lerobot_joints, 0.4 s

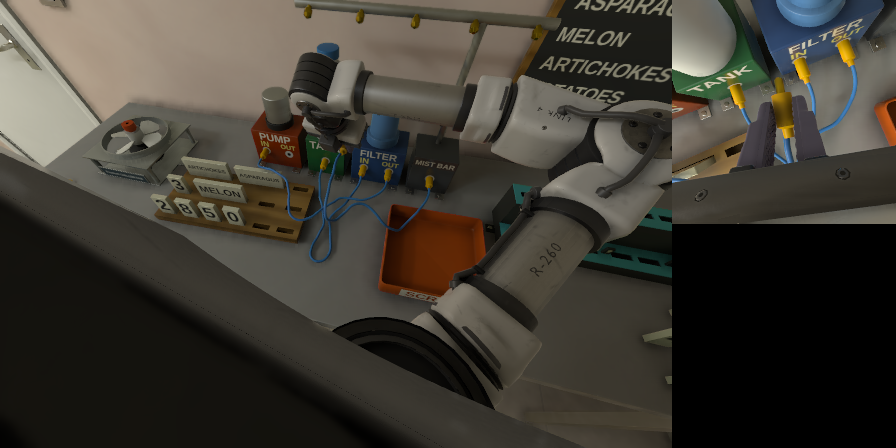R joints 29 108 -82 122 -103 88 93, 683 232 175, 53 2 -85, 5 -100 1, 17. Torso joints 636. Base. Camera 235 33 558, 52 26 -81, 44 -90 0
{"j1.pos": 28.9, "j2.pos": 108.1, "j3.pos": -82.2, "j4.pos": 122.2, "j5.pos": -102.9, "j6.pos": 88.3, "j7.pos": 92.6, "grip.pos": 15, "t1.pos": 636.5, "forward.pos": 0.0, "left.pos": 0.0, "turn_left.pos": 0.0}

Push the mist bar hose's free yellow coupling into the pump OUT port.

{"j1.pos": 15.8, "j2.pos": 104.8, "j3.pos": -89.5, "j4.pos": 115.8, "j5.pos": -108.9, "j6.pos": 83.9, "j7.pos": 91.5, "grip.pos": 0, "t1.pos": 636.5, "forward.pos": -0.2, "left.pos": -0.1, "turn_left.pos": 0.0}
